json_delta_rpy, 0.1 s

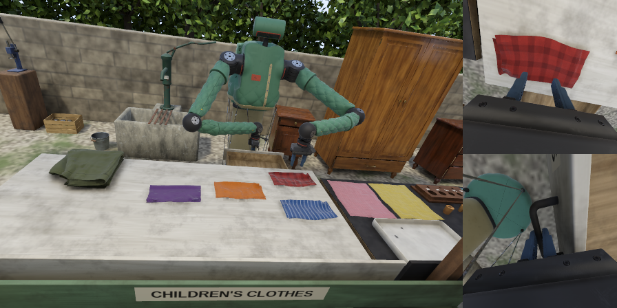R 295 -2 714, 7 0 -100, 100 0 7, 12. L 738 151 912, 0 0 -100, 0 -100 0, 49. Base. Camera 1838 -406 1565, -86 14 -48, 9 99 12

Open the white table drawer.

{"right": {"position": {"x": -5.8, "y": -0.1, "z": 0.0}, "rotation": {"roll": 0.0, "pitch": 0.3, "yaw": 0.0}, "grip": 0.00}, "left": {"position": {"x": 0.3, "y": 0.0, "z": -0.3}}}
